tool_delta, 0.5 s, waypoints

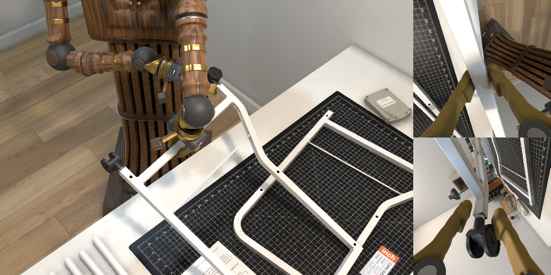R 25 897 944, 91 15 -40, 18 71 68, 33. L -60 913 745, -24 93 28, -72 -36 59, 17. Camera 1878, 1 76 65, 100 -1 0

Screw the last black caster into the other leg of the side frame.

R497504502502500504497 L499500499500500500483
